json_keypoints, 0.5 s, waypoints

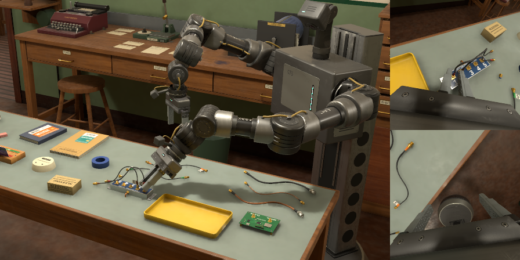R 576 -123 82, 0 0 -100, 0 -100 0, 110. L 817 159 40, 73 -4 -68, -6 -100 0, 15. Camera 1331 1506 849, -42 -82 -40, -90 45 2
{"right": {"points": [576.2, -123.5, 201.8, 576.2, -58.5, 81.8, 576.2, -188.5, 81.8]}, "left": {"points": [729.0, 164.4, 121.7, 815.8, 141.7, 40.0, 817.9, 176.9, 40.1]}}

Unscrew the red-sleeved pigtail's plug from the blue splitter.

{"right": {"points": [576.4, -122.9, 201.8, 576.4, -57.9, 81.8, 576.3, -187.9, 81.8]}, "left": {"points": [753.2, 221.3, 120.4, 805.8, 149.2, 38.2, 829.6, 175.2, 38.2]}}
